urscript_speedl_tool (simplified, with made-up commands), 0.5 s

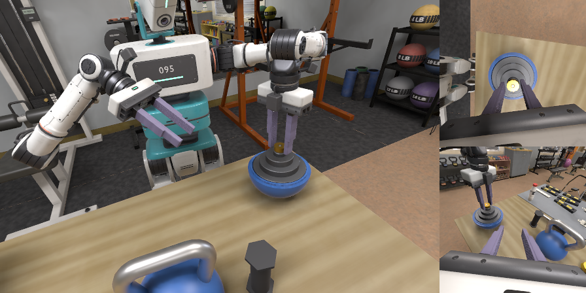R -113 270 470, 75 58 -33, -41 0 -91, 50. L 136 359 521, 0 100 0, 64 0 -77, 42. Base. Camera 506, -5 55 83, 100 9 0

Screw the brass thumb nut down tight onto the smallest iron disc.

right: speedl(in_tool([0.000, 0.000, 0.000, 0.00, 0.00, 0.00]), a=5)
right: rq_move(155)
left: speedl(in_tool([0.000, 0.000, 0.000, 0.00, 0.00, -0.01]), a=5)
left: rq_move(197)
set_base([0.000, 0.000, 0.000])
